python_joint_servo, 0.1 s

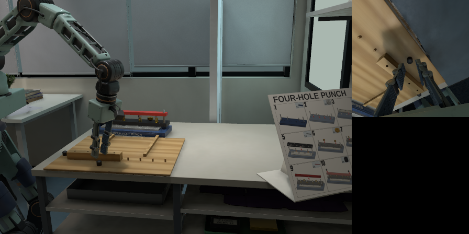R joints 31 57 -1 73 3 65 3, 492 -277 67, -21 16 -97, -59 -81 0, 31. Torso joints 391. Base. Camera 684 -1317 439, 6 97 -25, 100 -7 -2
arm.servo_j([0.538, 0.993, -0.023, 1.269, 0.046, 1.143, 0.051])
arm.gripper.move(0.031)
torso.move(0.391)
base.move(0.000, 0.000, 0.000)

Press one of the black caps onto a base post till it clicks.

arm.servo_j([0.537, 1.005, -0.022, 1.281, 0.045, 1.120, 0.048])
